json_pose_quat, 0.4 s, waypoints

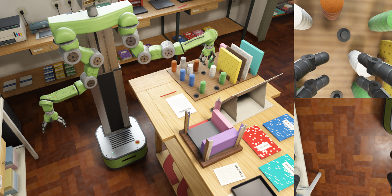R 128 -472 807, 2 -14 -99, 0 99 -14, 126, tips 18 -74 147, 18 74 147, -18 74 147, -18 -74 147. L 204 756 1028, -14 13 -98, -2 99 13, 39, tips 18 27 147, 18 -27 147, -18 -28 146, -18 27 146. Base. Camera 1354 -192 2070, -67 25 -70, 40 91 -6
{"right": {"position": [0.128, -0.472, 0.807], "rotation": [0.012, -0.001, 0.998, -0.068], "gripper": 0.126, "thumb": [0.018, -0.074, 0.147], "index": [0.018, 0.074, 0.147], "middle": [-0.018, 0.074, 0.147], "ring": [-0.018, -0.074, 0.147]}, "left": {"position": [0.204, 0.756, 1.028], "rotation": [0.069, 0.013, -0.995, -0.065], "gripper": 0.039, "thumb": [0.018, 0.027, 0.147], "index": [0.018, -0.027, 0.147], "middle": [-0.018, -0.028, 0.146], "ring": [-0.018, 0.027, 0.146]}, "base": [0.000, 0.000, 0.000]}

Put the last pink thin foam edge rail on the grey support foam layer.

{"right": {"position": [0.126, -0.473, 0.807]}, "left": {"position": [0.201, 0.756, 1.029], "rotation": [0.068, 0.014, -0.995, -0.066], "thumb": [0.018, 0.028, 0.147], "index": [0.018, -0.026, 0.146], "middle": [-0.018, -0.027, 0.146], "ring": [-0.018, 0.026, 0.146]}, "base": [-0.086, 0.010, -0.001]}
